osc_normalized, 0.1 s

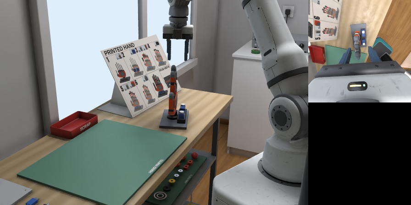R 641 -129 259, 0 0 -100, -73 -68 0, 52. Base. Camera -359 812 600, 72 -59 -36, -64 -77 0

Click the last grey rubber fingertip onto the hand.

[-0.114, 0.021, 0.056, 0.000, 0.000, 0.000, -0.45, 0.000, 0.000, 0.000]
